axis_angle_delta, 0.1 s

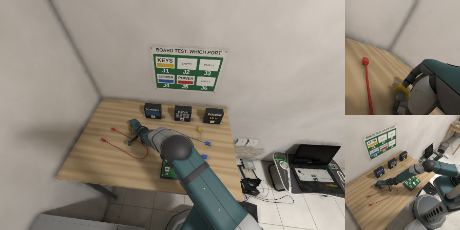R 252 751 7, -2 49 -87, 44 79 43, 0, tips 17 36 106, 19 56 108, 6 45 63. Base. Head 38 51. Camera 0 220 783, 50 39 -77, 61 -79 0

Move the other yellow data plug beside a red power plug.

position: 0.0 -0.1 -0.3; rotation: -0.05 -0.71 -0.70 0.1; thumb: 0.1 1.2 -0.7; index: 0.2 -1.2 -0.8; middle: 0.0 0.0 0.0
